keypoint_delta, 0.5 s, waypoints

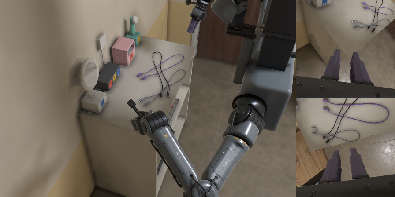R 227 1101 1567, -37 85 -37, 44 51 74, 23. L -38 1100 925, -10 70 70, 91 -23 35, 24. Base. Camera 1345, -1 73 69, 100 1 0

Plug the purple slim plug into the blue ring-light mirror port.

R491558506453460498475474456 L449552589542466516536466541
